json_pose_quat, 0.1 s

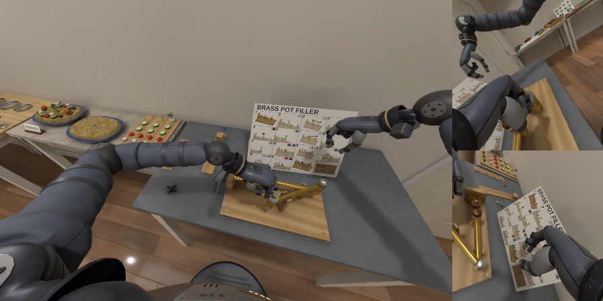R 540 -299 243, 0 0 -100, 70 71 0, 22, tips 15 29 124, 23 66 126, 7 65 125, -10 40 66, -22 39 60. L 372 -80 148, -9 -33 -94, -2 94 -33, 0, tips 21 -44 80, 18 -45 123, 6 -44 74, -10 -40 66, -22 -39 60. Base. Camera 129 14 610, 67 11 -74, 16 -99 0
{"right": {"position": [0.540, -0.299, 0.243], "rotation": [0.000, 0.381, 0.925, -0.001], "gripper": 0.022, "thumb": [0.015, 0.029, 0.124], "index": [0.023, 0.066, 0.126], "middle": [0.007, 0.065, 0.125], "ring": [-0.010, 0.040, 0.066], "little": [-0.022, 0.039, 0.060]}, "left": {"position": [0.372, -0.080, 0.148], "rotation": [0.048, 0.001, -0.985, 0.169], "gripper": 0.000, "thumb": [0.021, -0.044, 0.080], "index": [0.018, -0.045, 0.123], "middle": [0.006, -0.044, 0.074], "ring": [-0.010, -0.040, 0.066], "little": [-0.022, -0.039, 0.060]}, "base": [0.000, 0.000, 0.000]}

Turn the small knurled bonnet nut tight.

{"right": {"position": [0.540, -0.301, 0.242], "rotation": [0.000, 0.381, 0.925, 0.000], "thumb": [0.015, 0.028, 0.124], "middle": [0.007, 0.066, 0.125]}, "left": {"position": [0.385, -0.091, 0.148], "rotation": [0.047, 0.001, -0.985, 0.168], "index": [0.017, -0.049, 0.125], "ring": [-0.010, -0.041, 0.066]}}
